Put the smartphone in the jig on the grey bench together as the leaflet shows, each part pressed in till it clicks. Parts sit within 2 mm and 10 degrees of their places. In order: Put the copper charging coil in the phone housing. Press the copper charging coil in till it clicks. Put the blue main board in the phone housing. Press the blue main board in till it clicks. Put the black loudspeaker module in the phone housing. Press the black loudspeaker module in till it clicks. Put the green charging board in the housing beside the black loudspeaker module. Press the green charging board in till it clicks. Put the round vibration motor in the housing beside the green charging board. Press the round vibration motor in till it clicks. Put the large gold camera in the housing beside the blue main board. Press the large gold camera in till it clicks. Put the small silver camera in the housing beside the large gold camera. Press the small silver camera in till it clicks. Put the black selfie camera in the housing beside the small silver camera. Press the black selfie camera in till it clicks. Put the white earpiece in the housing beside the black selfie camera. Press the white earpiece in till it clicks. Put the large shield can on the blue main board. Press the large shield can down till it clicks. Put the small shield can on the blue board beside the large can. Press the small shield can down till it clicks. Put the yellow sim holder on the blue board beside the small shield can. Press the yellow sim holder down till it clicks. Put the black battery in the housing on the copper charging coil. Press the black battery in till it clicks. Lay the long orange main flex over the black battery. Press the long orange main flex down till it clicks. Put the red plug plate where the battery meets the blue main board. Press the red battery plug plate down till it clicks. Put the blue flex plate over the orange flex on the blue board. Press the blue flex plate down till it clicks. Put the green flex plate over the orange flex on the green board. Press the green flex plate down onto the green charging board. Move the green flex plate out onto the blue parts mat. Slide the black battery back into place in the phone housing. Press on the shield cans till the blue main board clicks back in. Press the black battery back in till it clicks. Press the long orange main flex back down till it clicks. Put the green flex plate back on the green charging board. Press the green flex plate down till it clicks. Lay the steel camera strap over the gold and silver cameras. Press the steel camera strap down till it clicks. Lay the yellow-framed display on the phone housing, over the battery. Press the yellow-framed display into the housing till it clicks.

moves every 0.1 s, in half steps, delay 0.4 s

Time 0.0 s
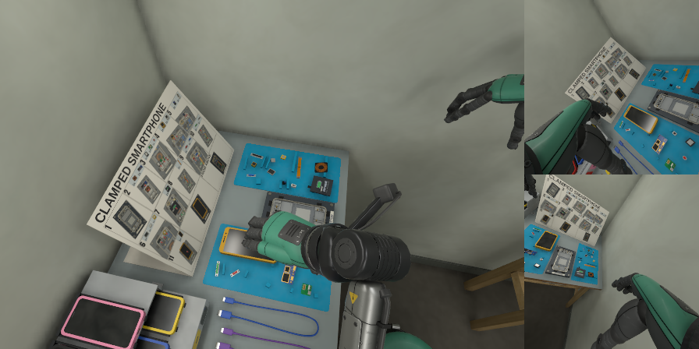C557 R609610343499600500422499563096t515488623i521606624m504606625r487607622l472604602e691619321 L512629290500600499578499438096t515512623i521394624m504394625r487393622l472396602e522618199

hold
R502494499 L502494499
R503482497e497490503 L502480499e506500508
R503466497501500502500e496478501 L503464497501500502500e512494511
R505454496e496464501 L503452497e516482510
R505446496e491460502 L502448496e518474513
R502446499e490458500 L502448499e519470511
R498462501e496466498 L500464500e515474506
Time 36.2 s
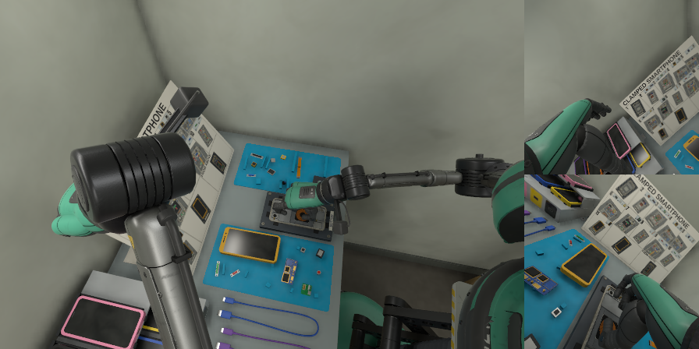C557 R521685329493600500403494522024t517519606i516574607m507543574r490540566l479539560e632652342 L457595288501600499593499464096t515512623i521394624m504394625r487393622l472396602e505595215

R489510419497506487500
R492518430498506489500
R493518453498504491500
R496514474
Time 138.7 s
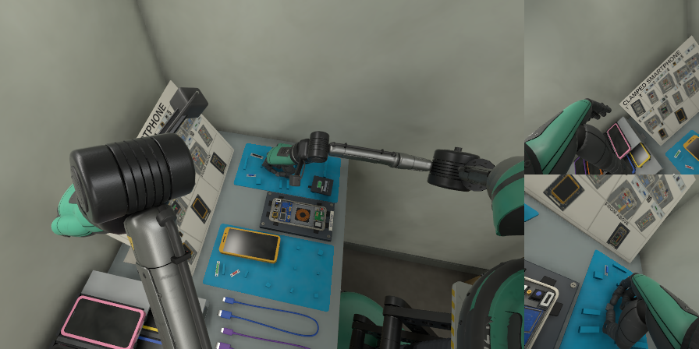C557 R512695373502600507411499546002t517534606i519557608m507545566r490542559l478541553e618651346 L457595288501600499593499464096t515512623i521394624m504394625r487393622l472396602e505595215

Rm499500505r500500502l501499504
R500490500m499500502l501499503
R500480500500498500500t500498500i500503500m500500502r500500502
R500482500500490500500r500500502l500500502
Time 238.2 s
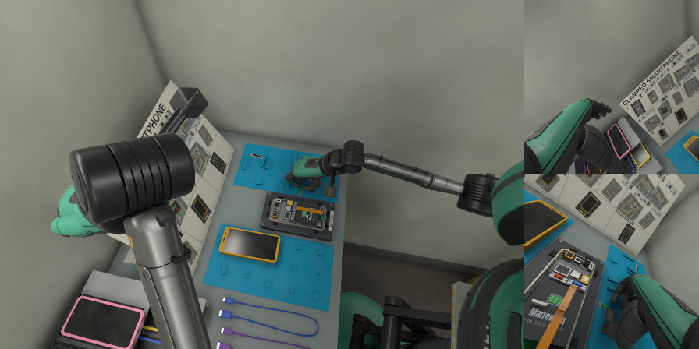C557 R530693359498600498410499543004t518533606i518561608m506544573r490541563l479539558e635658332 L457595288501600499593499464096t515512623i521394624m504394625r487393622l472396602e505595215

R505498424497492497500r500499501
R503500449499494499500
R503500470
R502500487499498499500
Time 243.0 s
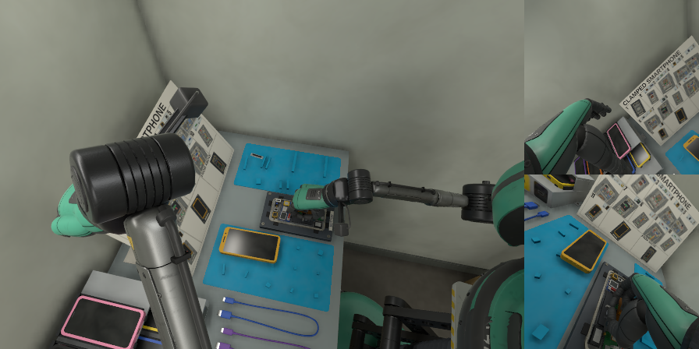C557 R528690333498600498405499532000t517538606i519551608m506545563r490543556l478542551e636660328 L457595288501600499593499464096t515512623i521394624m504394625r487393622l472396602e505595215

hold
R500502500
R500504500t503514491i503487490
Rt501505497i501495497
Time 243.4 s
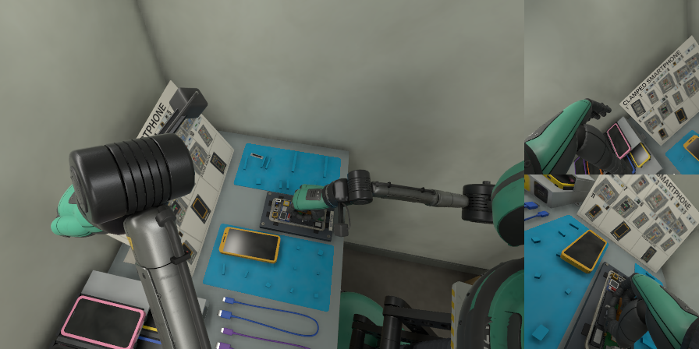C557 R528690333498600498405498531000t517538606i519552608m506545563r490543556l478542551e636660327 L457595288501600499593499464096t515512623i521394624m504394625r487393622l472396602e505595215

Rt500499500i500501500
hold
Rt500498500i500502500
Rt500497500i499503501
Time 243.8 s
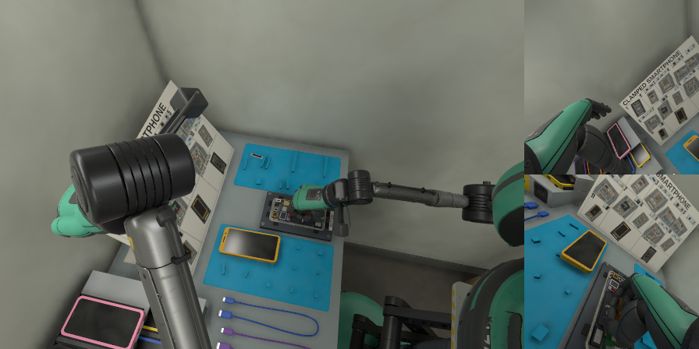C557 R528690333498600498405498532000t517538606i519551608m506545563r490543556l478542551e636660327 L457595288501600499593499464096t515512623i521394624m504394625r487393622l472396602e505595215

Rt500495500i499508501m500500502r500499501l500499501
Ri498509501m500499505r501497503
Rt501500500i499510501m500499504r500498506l501498505
Ri499507501m500497505r500499504l501499503
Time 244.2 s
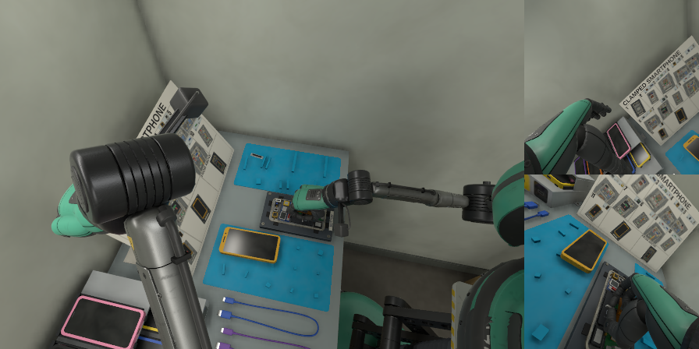C557 R528690333498600498405499532000t517536606i519552607m506545563r490543556l478542551e636660327 L457595288501600499593499464096t515512623i521394624m504394625r487393622l472396602e505595215

R499500501t501501500i500502501m500500507r500500507l501499507
R499492501t501505498i501493498m500501504r500500503l501500503
R499484501t501511494i502487494m500502499r500501500l501500500
R498476507t502513493i503486492m500500497r500500497
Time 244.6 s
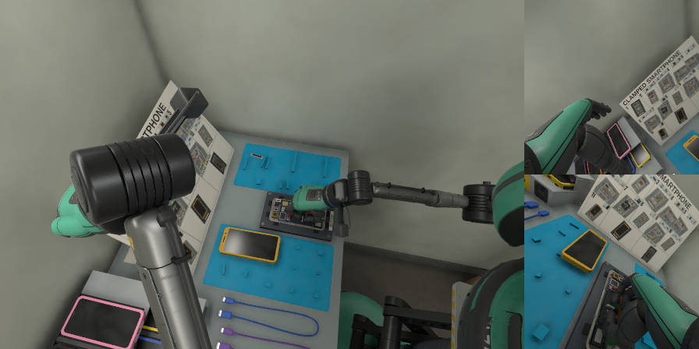C557 R528691333498600498405499531004t517533606i518560607m506544567r490540560l478540554e636660327 L457595288501600499593499464096t515512623i521394624m504394625r487393622l472396602e505595215

R497472518500498500500t499496503i499505503m500500502r500500502l500500502
R494476548500492500500t499494503m500499504r500500502l500500502
R491480577500486500500t499494503r500500502
R491486572499486501500m500500502r500500502l500500501
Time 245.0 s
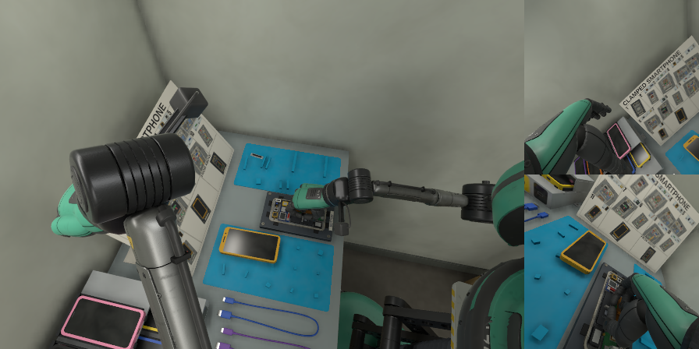C557 R528688333498600498405499532000t518540603i520552604m506544570r490541563l479540557e635660328 L457595288501600499593499464096t515512623i521394624m504394625r487393622l472396602e505595215

R494492551499490501500
R497496524r500500501
hold
hold
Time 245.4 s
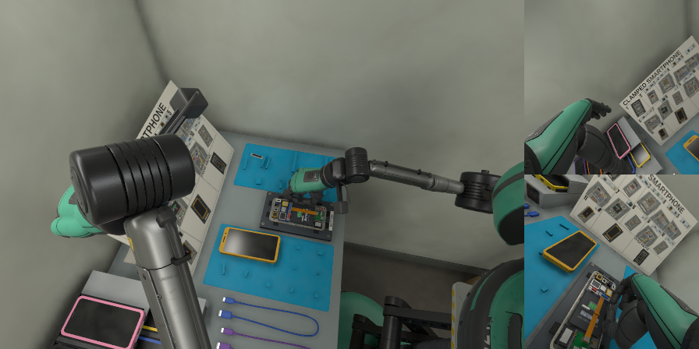C557 R527684345498600498403499525001t517535606i518559608m506543574r490540565l479540558e634657334 L457595288501600499593499464096t515512623i521394624m504394625r487393622l472396602e505595215

hold
hold
R522506483t500497501i499503500
R545510463
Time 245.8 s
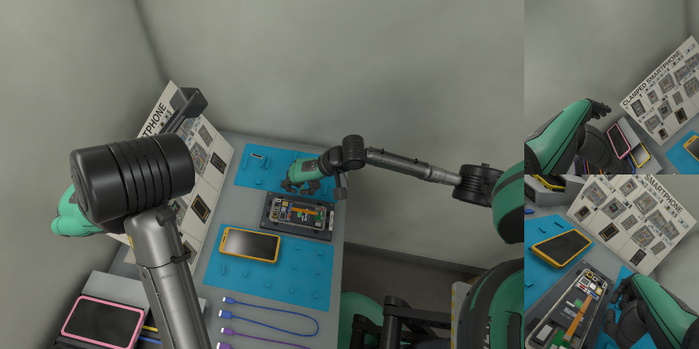C557 R526683349498600498402498522002t517534606i518559608m506543574r490540566l479540559e633655337 L457595288501600499593499464096t515512623i521394624m504394625r487393622l472396602e505595215

R564514446t500498500
R572516439501500499500i500501500
R557514452
R531510472
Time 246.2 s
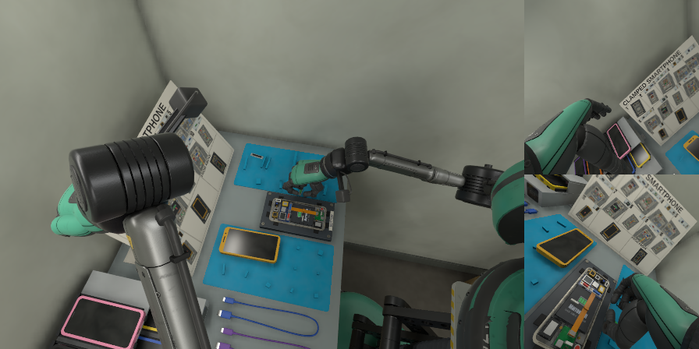C557 R529684347498600498403499522004t517533606i518561608m506543575r490540566l479540559e635655336 L457595288501600499593499464096t515512623i521394624m504394625r487393622l472396602e505595215

R512512489 L499500501
R501518499
R500518500
R500512500
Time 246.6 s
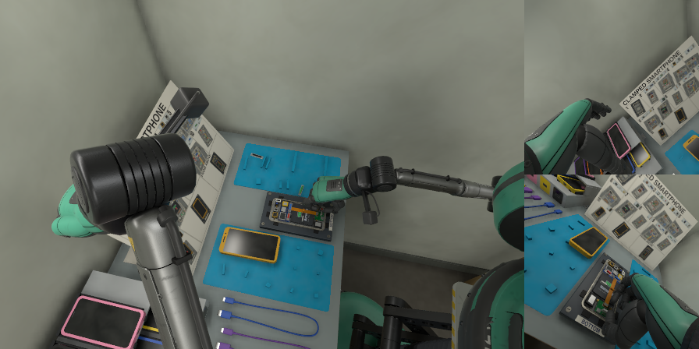C557 R542687336498600499403498523006t517532606i518563608m506543575r490540566l479540559e649654329 L458595288501600499593499464096t515512623i521394624m504394625r487393622l472396602e505595215

R500506500
hold
R500502500
R501502501
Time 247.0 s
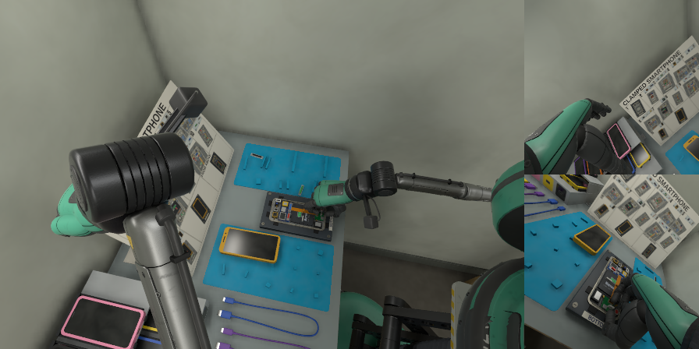C557 R542690336498600498403499522006t517532606i518562608m506543575r490540566l479540559e651653327 L457595288501600499593499464096t515512623i521394624m504394625r487393622l472396602e505595215

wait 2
R501496501
R501488501
R500478503
R493474504t500502500i500497500
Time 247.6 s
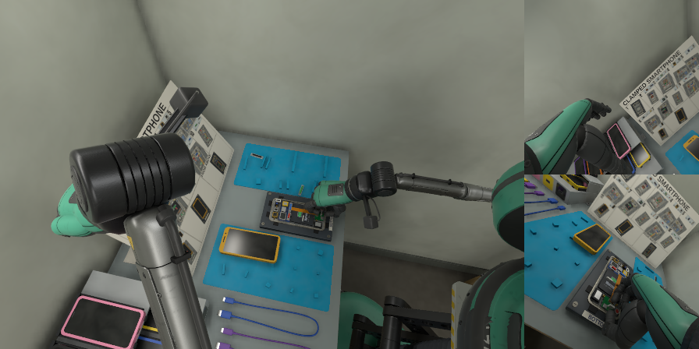C557 R542690336498600498403499522006t517532606i518562607m506543575r490540566l479540559e651653327 L457595288501600499593499464096t515512623i521394624m504394625r487393622l472396602e505595215

R462480515t501504498i501496498m500500499r500500499
R432490526t500502500i500498500m499500500r499500500
R432496526t501504498i501495498m500500499r500500499
R451498517t501510496i502490495m500500497r500500497l500500498
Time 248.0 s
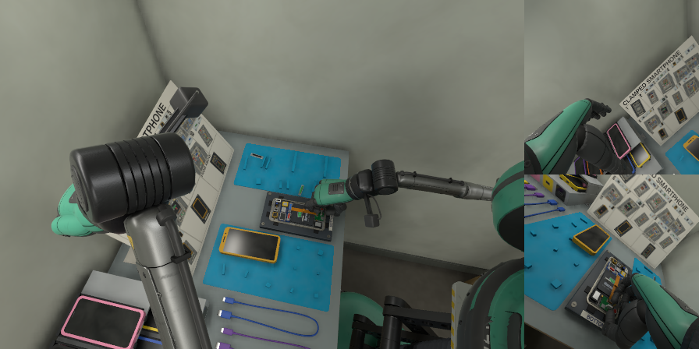C557 R543688336498600498403499522006t517532606i518563608m506543575r490540566l479540559e651653327 L457595288501600499593499464096t515512623i521394624m504394625r487393622l472396602e505595215

R477498507t500499500i500499500m500501500r501500500l500499500
Rt499496502i499504502m500500501r500500501
Rm500500502
hold
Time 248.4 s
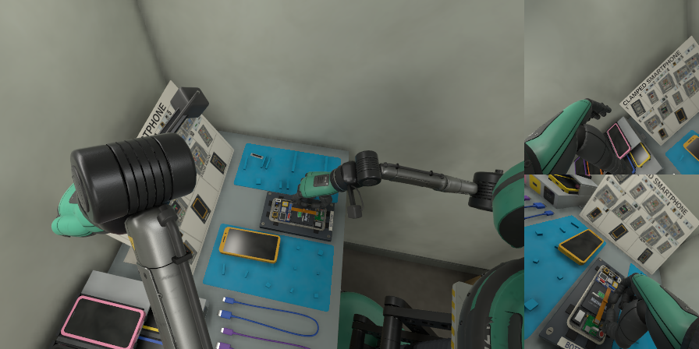C557 R532686340499600498403499522001t518535605i518559607m506543574r490540566l479540559e639656333 L457595288501600499593499464096t515512623i521394624m504394625r487393622l472396602e505595215

hold
hold
R497500500500494500500
R496500498500486500500t501505498i501495498m500500499r500500499l501501499
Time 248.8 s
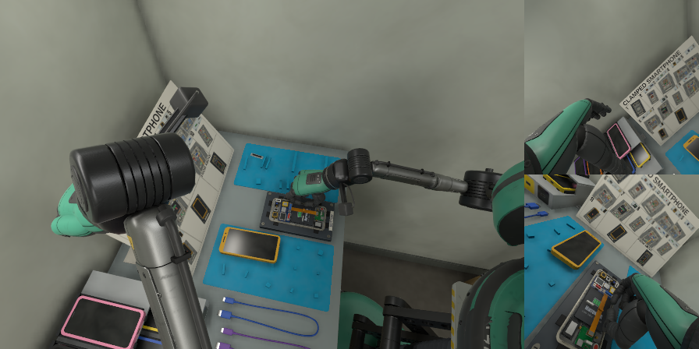C557 R529685341499600498402499522001t517535606i519559607m506543574r490540566l478539559e636656334 L458595288501600499593499464096t515512623i521394624m504394625r487393622l472396602e505595215

R493500498500474500500t500502500i500498500m500500501r500500501l501500500
R489502496500466500500t501504499i501496499m500500499r500500499
R487502498499464501500t501510495i501492495m500500497r500501498l500500498
R487500498499464501500t500499500i500499500m500501500r500500501l500500501
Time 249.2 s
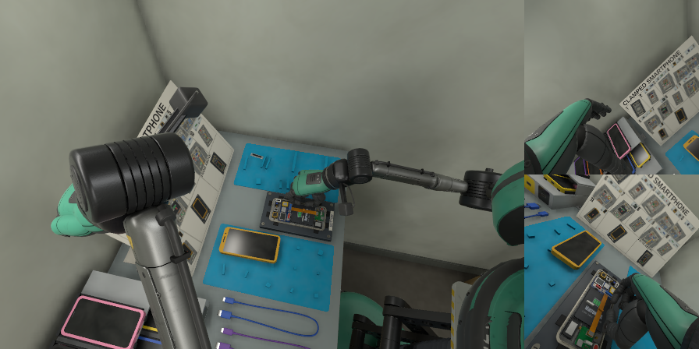C557 R528685341499600498402499521002t517534606i518559607m506543574r490540566l478539559e636656334 L457595288501600499593499464096t515512623i521394624m504394625r487393622l472396602e505595215

R487500498500464500500t500504498i501496498m500500499r500500499l500501499
R486500496500464500500t499496503i499504503m500500502r500500502l500500502
R488500495499464501500r500500501l500500501
R488502495499464501500r500500501
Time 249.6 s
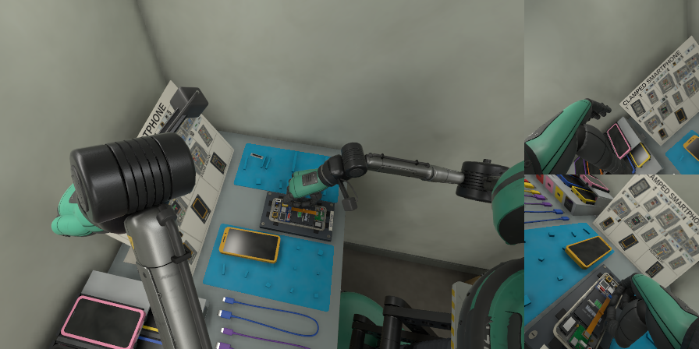C557 R526686341499600498400499499000t518540604i519554605m506543573r490540565l479539559e634653340 L457595288501600499593499464096t515512623i521394624m504394625r487393622l472396602e505595215

R489502496500464500500
R489502496500464500500
R489500496500464500500
R486500496500464500500
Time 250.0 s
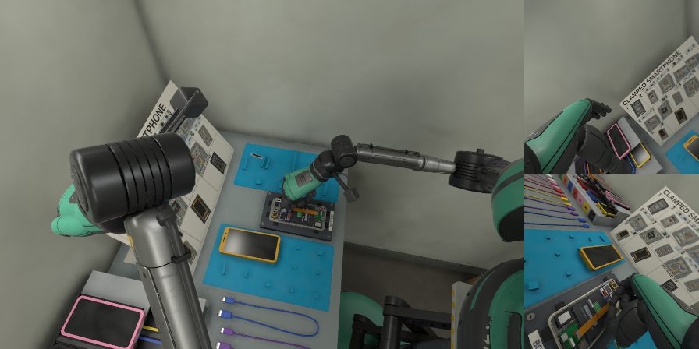C557 R524686340499600498404498472000t518538606i519555607m506543573r490540566l479539560e630650345 L457595288501600499593499464096t515512623i521394624m504394625r487393622l472396602e505595215

R488500495500464500500
R489502496500464500500
R489502496500464500500
R489500496500464500500
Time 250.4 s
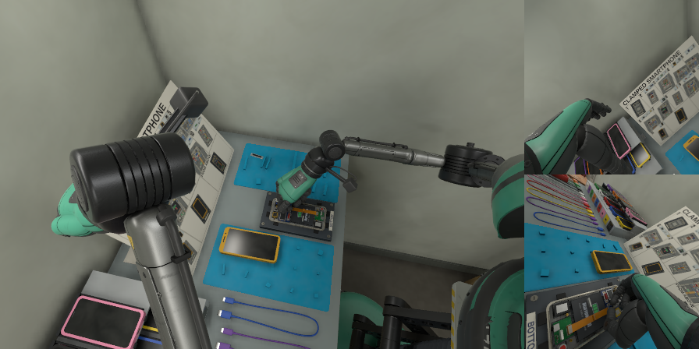C557 R521686339499600498415498448000t517537606i519557608m506543574r490540566l479539560e623648348 L457595288501600499593499464096t515512623i521394624m504394625r487393622l472396602e505595215

R489500496500464500500
R488500495500464500500
R489500496500468500500
R490500498500474500500
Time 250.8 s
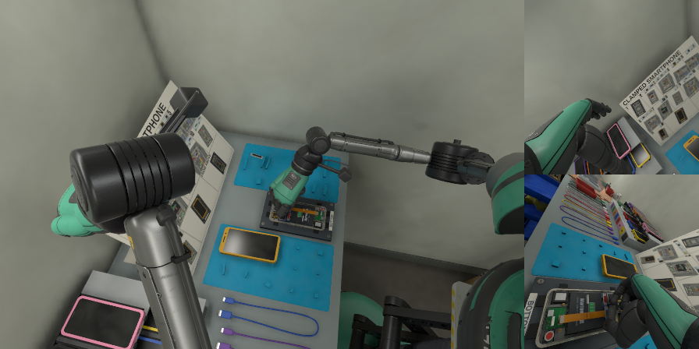C557 R518687338499600498432498427000t517537606i519557608m506543574r490540566l479539560e615648350 L457595288501600499593499464096t515512623i521394624m504394625r487393622l472396602e505595215

R495502497500482500500
R499502499500490500500
R500506500500496500500
R500514500
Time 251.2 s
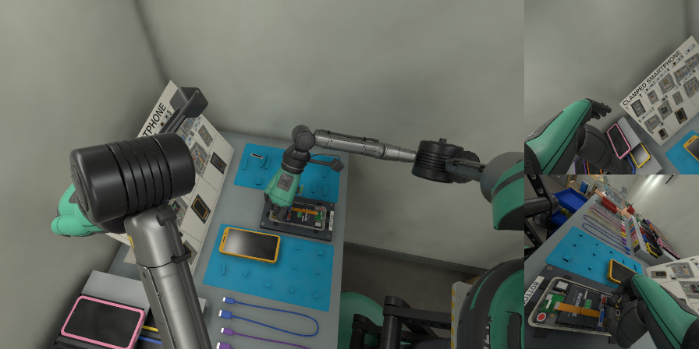C557 R516687337500600499453499412000t517537606i519557608m506543574r490540566l479539560e607647350 L457595288501600499593499464096t515512623i521394624m504394625r487393622l472396602e505595215

R500518500
R500520500
R500518500
R501522499
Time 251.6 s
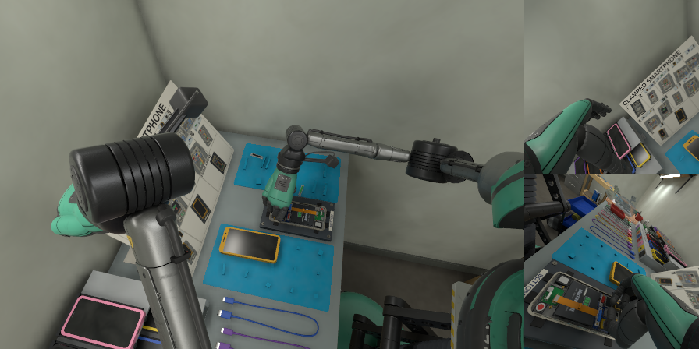C557 R515688337500600499461499408000t517537606i519557608m506543574r490540566l479539560e603646350 L457595288501600499593499464096t515512623i521394624m504394625r487393622l472396602e505595215

R501528499
R503532500i499502502
R503532500i499502503
R503528500t500501503i499502504
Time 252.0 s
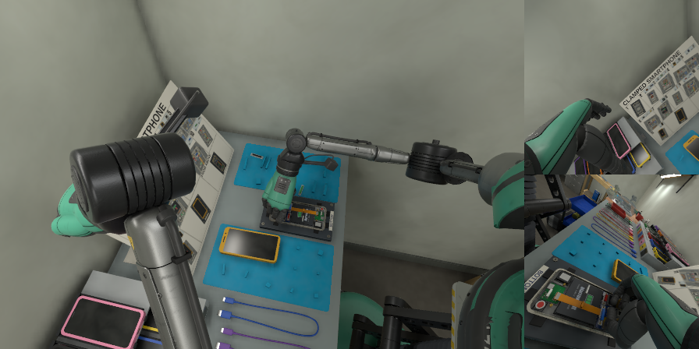C557 R515690337499600498461498408000t517537606i519556607m506543574r490540566l479539560e603647349 L458595288501600499593499464096t515512623i521394624m504394625r487393622l472396602e505595215

R503510500i499503505
R503488500t501499503i499504505
R501470499i499505504
R499454499
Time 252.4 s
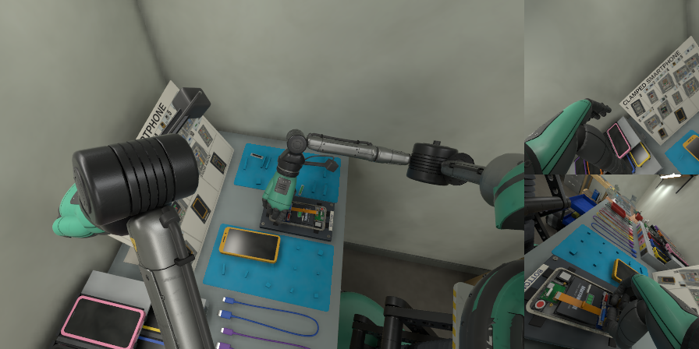C557 R515691337498600498461498408000t517536604i519556605m506543574r490540566l479539560e603647349 L458594288500600499593499464096t515512623i521394624m504394625r487393622l472396602e505595215

R501466499t500499499i500500498
hold
Ri500498498
R499500501
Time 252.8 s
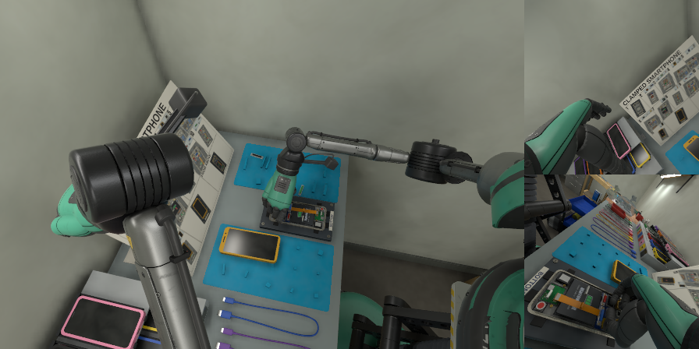C557 R515688337500600498461499408000t518536607i518559610m506543574r490540566l479539560e603647350 L457595288501600499593499464096t515512623i521394624m504394625r487393622l472396602e505595215

hold
hold
R503498500500506500500t500499500i500501500
R506498500500514500500
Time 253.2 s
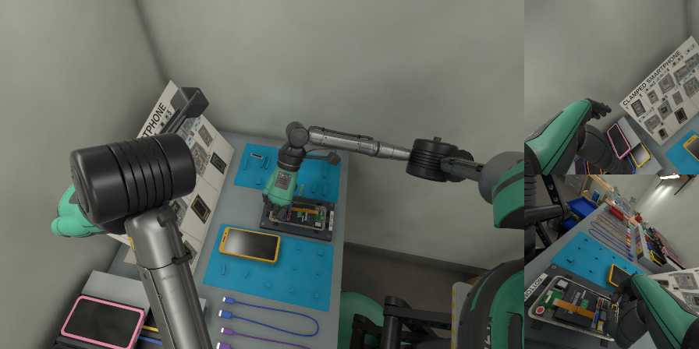C557 R515684337500600499461499408001t518535606i518559608m506543574r490540566l479539560e603646350 L458595288501600499593499464096t515512623i521394624m504394625r487393622l472396602e505595215

R510500502500524500500
R514502504500532500500
R514502504500536500500
R514500504500536500500
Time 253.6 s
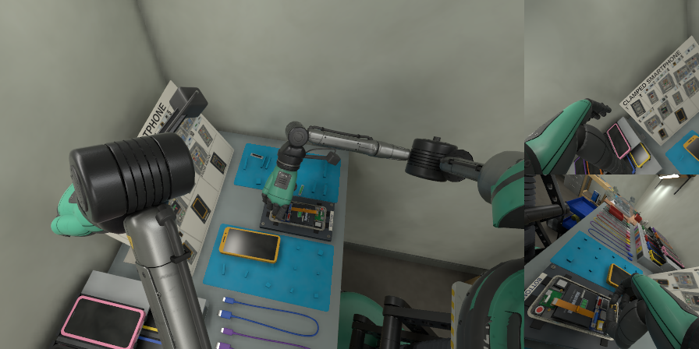C557 R515684337500600499460499408001t518535606i518559608m506543574r490540566l479539560e604646350 L457595288501600499593499464096t515512623i521394624m504394625r487393622l472396602e505595215

R513500502500536500500
R514502504500536500500
R514502504500538500500
R514500504500536500500
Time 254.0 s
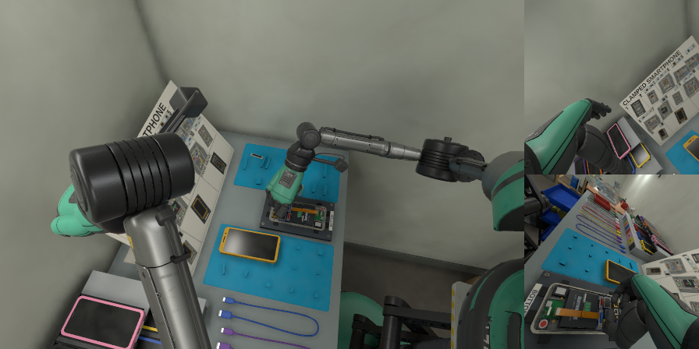C557 R517684338500600498441499419003t518534606i518560608m506543574r490540566l479539560e611646351 L457595288501600499593499464096t515512623i521394624m504394625r487393622l472396602e505595215

R514500501500536500500
R514502501500536500500e536508487
R514502504500536500500
R514500504500536500500
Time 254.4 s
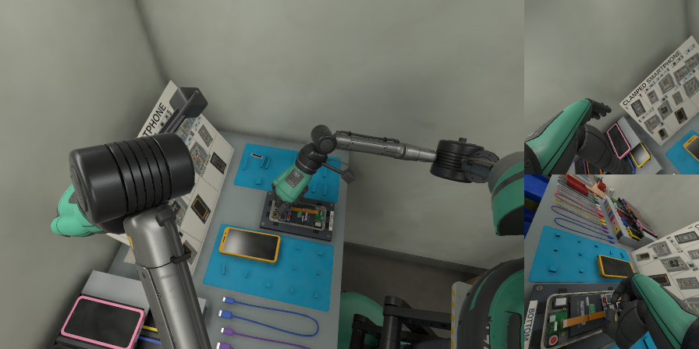C557 R520685339499600498421498438003t518534606i518560608m506543574r490540566l479539560e620647350 L457595288501600499593499464096t515512623i521394624m504394625r487393622l472396602e505595215

R514500504500536500500
R513502502500536500500
R514502504500536500500
R515502502500536500500
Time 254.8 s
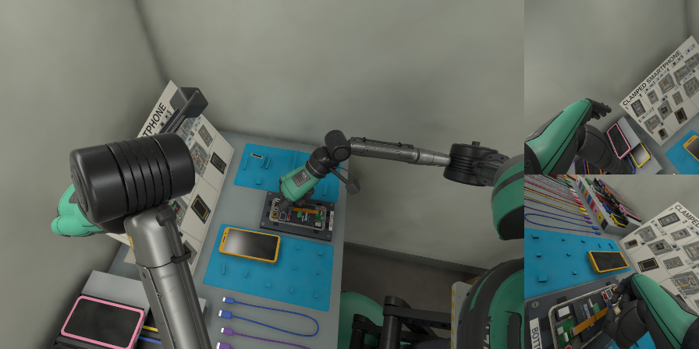C557 R523685339499600498408498461003t518534606i518560608m506543574r490540566l479539560e628648348 L457595288501600499593499464096t515512623i521394624m504394625r487393622l472396602e505595215

R515500502501536499500
R513500502501536499500
R511500501500532500500
R510502502500528500500
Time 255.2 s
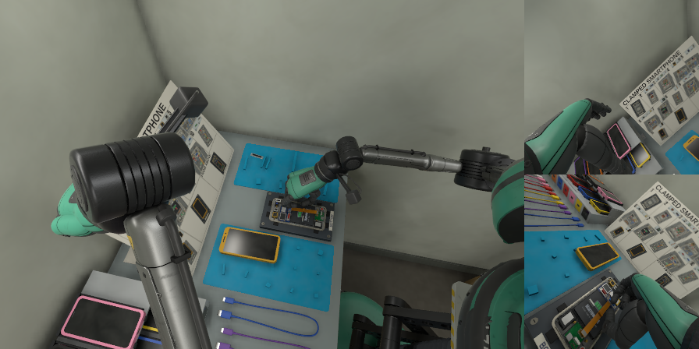C557 R526685340498600497401498487003t518534606i518560608m506543574r490540566l479539560e634650344 L457595288501600499593499464096t515512623i521394624m504394625r487393622l472396602e505595215

R507502502500518500500
R504500499500510500500
hold
R500500500
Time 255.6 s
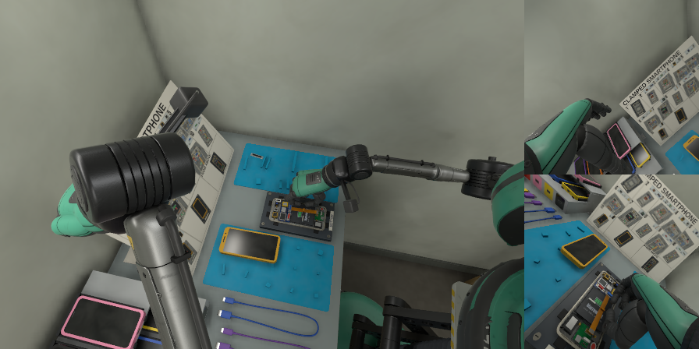C557 R529685341498600498401498513003t518534606i518560608m506543574r490540566l479539560e637653339 L457595288501600499593499464096t515512623i521394624m504394625r487393622l472396602e505595215

hold
hold
hold
R499504477t500499500i500501500
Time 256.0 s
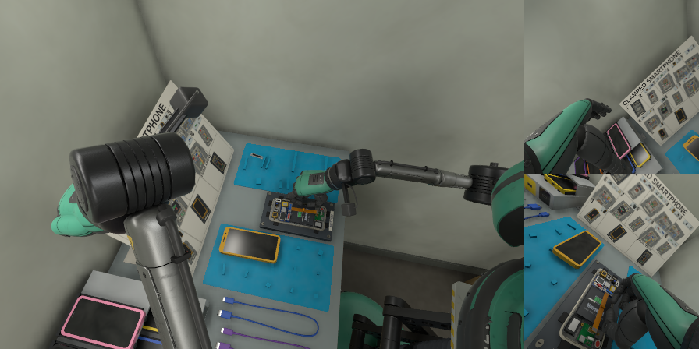C557 R530685341498600498403498522003t518534606i518560608m506543574r490540566l479539560e638654337 L457595288501600499593499464096t515512623i521394624m504394625r487393622l472396602e505595215

R495512459
R495518467i500501500
R498522486
R500522497
R501518501
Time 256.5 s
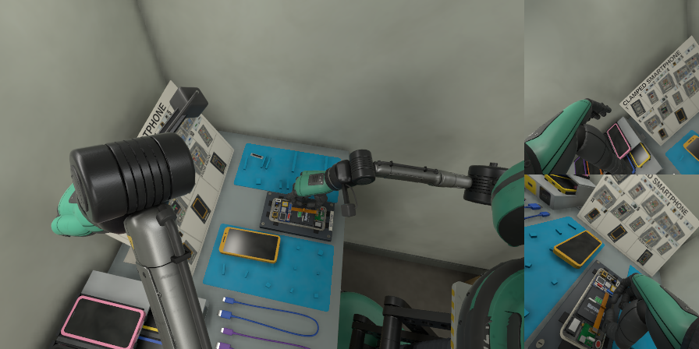C557 R530686339498600498402498522003t518534606i518560608m506543574r490540566l479539560e638654336 L457595288501600499593499464096t515512623i521394624m504394625r487393622l472396602e505595215

R501516501
R501520501
R501526501t499499501i499501501
R503530500500500497500
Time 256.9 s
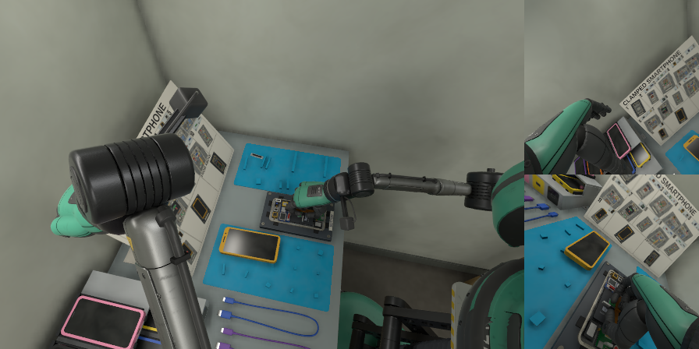C557 R529690335498600498402498522004t518533606i518561608m506543574r490540566l479539560e638656334 L457595288501600499593499464096t515512623i521394624m504394625r487393622l472396602e505595215

R503530500
R501526501
R501510501t500501501i500500501l500500499
R503492500t501505499i501496499m500500497r500500497l500500498
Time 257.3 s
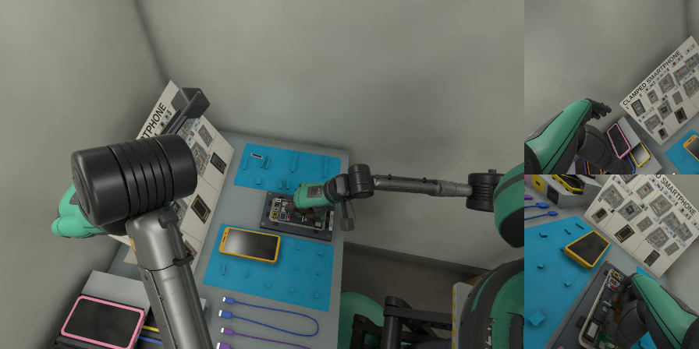C557 R529691335496600498403497522003t518534605i518560606m506543574r490540566l479539560e638656333 L458594288500600500593499464096t515512623i521394624m504394625r487393622l472396602e505595215

R501476501t501509497i501492497l501500497
R504464504i501493497
R523472514t500502499i500498499l501500500
R539484527t499494503i499505503m500500502r500500502l500500501
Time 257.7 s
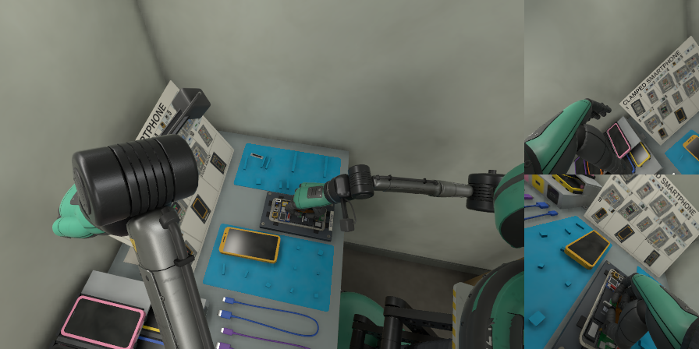C557 R529691335497600498403497522003t518534605i518561606m506543574r490540566l479539560e638656333 L458595288501600499593499464096t515512623i521394624m504394625r487393622l472396602e505595215

R538494528t499490504i498508504l500500502
R526498520m500500502r500500502
R512498511m500500502
Rr500500501l500500501
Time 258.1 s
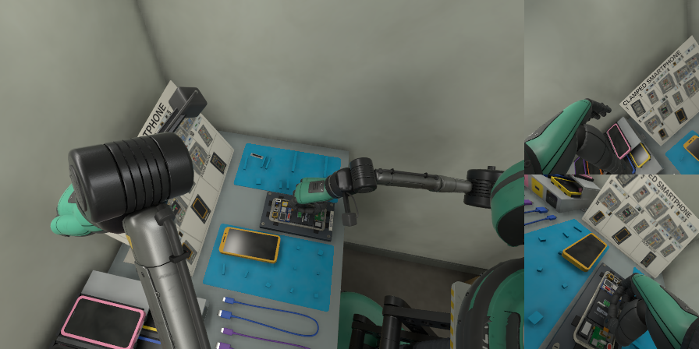C557 R531686336498600498403498522000t518541603i519554604m507543571r490540563l479539557e639655335 L457595288501600499593499464096t515512623i521394624m504394625r487393622l472396602e505595215

hold
R500500497
hold
hold
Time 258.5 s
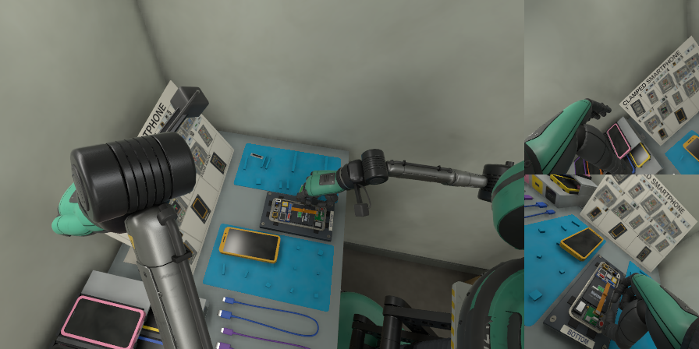C557 R537685341498600498403498522006t517532606i518562608m507543573r490540566l479539559e645651336 L457595288501600499593499464096t515512623i521394624m504394625r487393622l472396602e505595215

hold
R522510483
R540520467
R533520474
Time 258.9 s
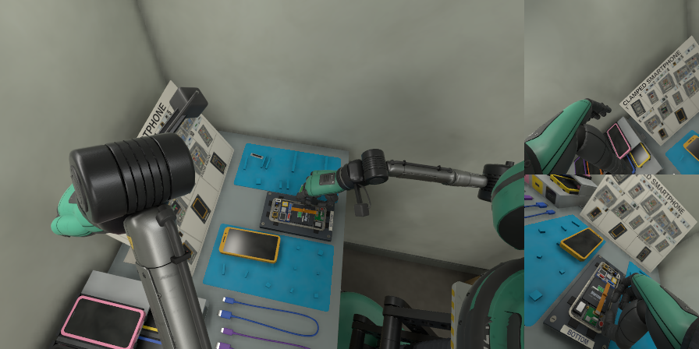C557 R537685341498600498403499522006t517531607i518562608m507543574r490540566l479539560e645651336 L457595288501600499593499464096t515512623i521394624m504394625r487393622l472396602e505595215

R515516490
R501514499
R499514501
hold
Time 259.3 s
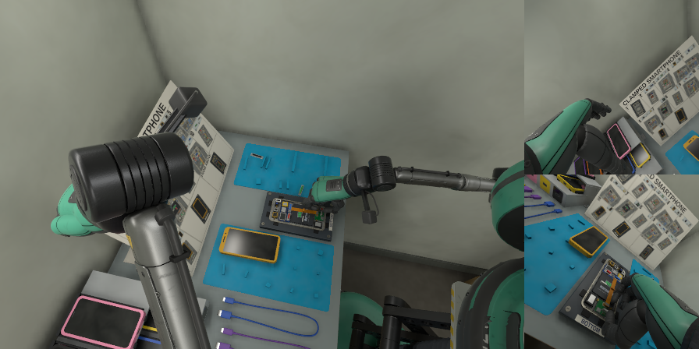C557 R542688337498600498403499522006t517531607i518562608m507543574r490540566l479539560e650651333 L457595288501600499593499464096t515512623i521394624m504394625r487393622l472396602e505595215

Ri500501501
R501504499
Ri500502501
hold
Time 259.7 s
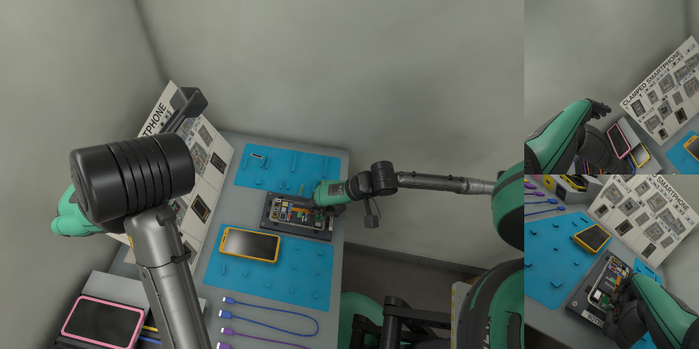C557 R542690336498600498403498522006t517531607i518561607m507543574r490540566l479539560e652650331 L457595288501600499593499464096t515512623i521394624m504394625r487393622l472396602e505595215

R501506499
R500512500i499502502
R500516500
R501518499i499503503
R501520499
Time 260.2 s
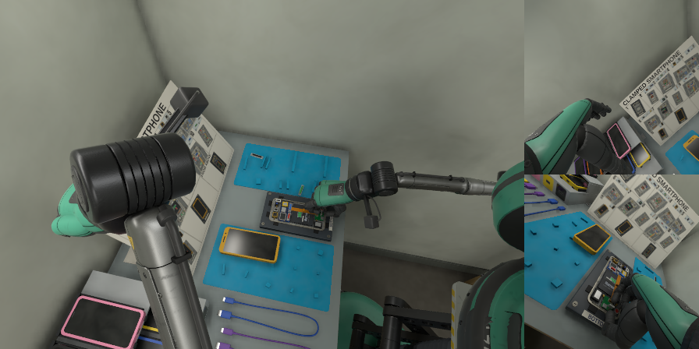C557 R542690336498600498403498522006t517531607i518562607m507543574r490540566l479539560e652651331 L457595288501600499593499464096t515512623i521394624m504394625r487393622l472396602e505595215

R501522499
R501518499i498504504
R501504499i498504505
R501488499
